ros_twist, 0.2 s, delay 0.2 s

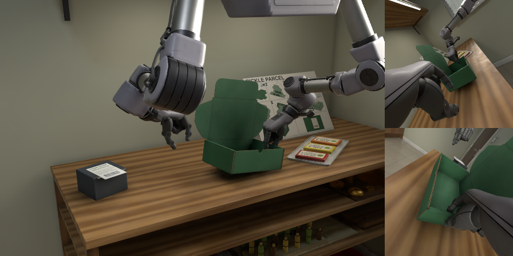R 237 -228 56, 2 8 -100, 32 94 8, 0, tips 14 51 123, 22 69 125, 5 45 62, -12 43 56, -28 40 51. L 218 180 173, 6 -30 -95, -20 93 -31, 21, tips 15 -21 124, 23 -72 125, 5 -44 74, -11 -40 66, -27 -38 59. Base. Camera -748 745 525, 81 -52 -27, -54 -84 -3

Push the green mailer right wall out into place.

right_twist: {linear: {x: 0.003, y: 0.001, z: 0.007}, angular: {x: 0.02, y: -0.01, z: 0.00}}
right_gripper: {position: 0.000}
right_thumb: {thumb_x: 0.000, thumb_y: 0.000, thumb_z: 0.000}
right_index: {index_x: 0.000, index_y: 0.000, index_z: 0.000}
right_middle: {middle_x: 0.000, middle_y: 0.000, middle_z: 0.000}
right_ring: {ring_x: 0.000, ring_y: 0.000, ring_z: 0.000}
right_little: {little_x: 0.000, little_y: 0.000, little_z: 0.000}
left_twist: {linear: {x: 0.000, y: 0.000, z: 0.000}, angular: {x: 0.00, y: 0.00, z: 0.00}}
left_gripper: {position: 0.021}
left_thumb: {thumb_x: 0.000, thumb_y: 0.000, thumb_z: 0.000}
left_index: {index_x: 0.000, index_y: 0.000, index_z: 0.000}
left_middle: {middle_x: 0.000, middle_y: 0.000, middle_z: 0.000}
left_ring: {ring_x: 0.000, ring_y: 0.000, ring_z: 0.000}
left_little: {little_x: 0.000, little_y: 0.000, little_z: 0.000}
cmd_vel: {linear: {x: 0.000, y: 0.000}, angular: {z: 0.00}}
